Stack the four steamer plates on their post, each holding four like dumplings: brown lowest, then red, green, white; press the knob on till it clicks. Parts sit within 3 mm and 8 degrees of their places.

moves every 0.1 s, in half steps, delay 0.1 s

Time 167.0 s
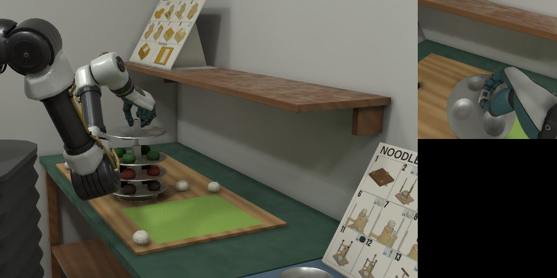C512 R452570641481589541590499543015t515532624i524562625m506563625r490543556l478542551e437585554

R498526500
R498516498
hold
R498498498
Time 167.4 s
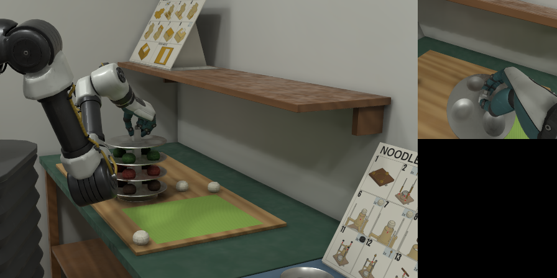C512 R452576641481589541590499543015t515532624i524562625m506563625r490543556l478542551e436587549

hold
hold
R498498500t501515496i499493498m500492497
Rt499500500i500499500m500499500
R496498498t500498500i500502500m500502500
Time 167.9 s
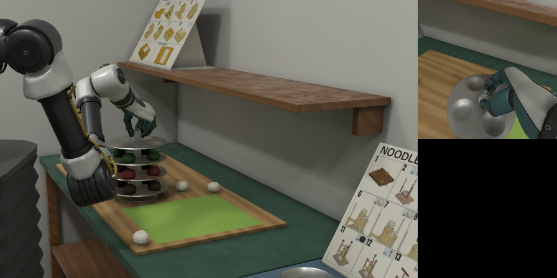C512 R452577641481589541590499543016t515531624i524563625m507563625r490543556l478542551e437587549

R498494496t500497500i500504500m500504500
R507478482t500490500i500511500m500511500r500499502l500499501
R513462461498500498500t500482500i500517500m500517500r500497503l501497503
R516470433491502491500t500486500i500512500m500512500r500498506l501498505
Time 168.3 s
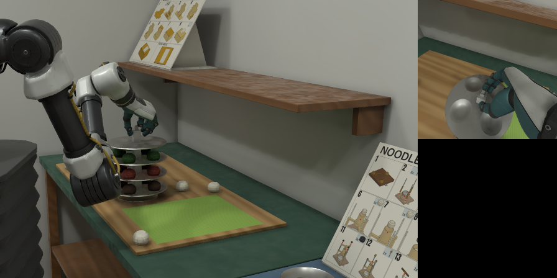C512 R453574638481589541590499543032t515524625i524571625m507571625r490542557l478541552e439586548

R514494409483504483500r500499504
R509520397475506480500t500498500
R507538399471506480500r500500502l500500502
R506552403469504480500
